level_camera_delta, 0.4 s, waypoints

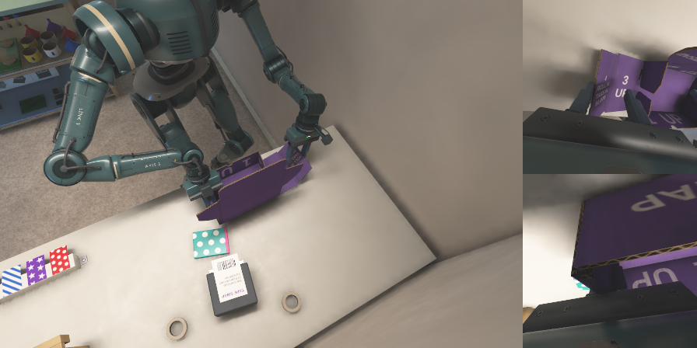R -123 890 355, 24 87 -43, 87 0 49, 9. L 155 829 523, -10 96 -26, -85 -22 -47, 54. Base. Camera 915, 4 88 48, 100 -4 0

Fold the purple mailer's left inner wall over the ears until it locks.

R500508501497500499498 L548507526497500506475 B500500500
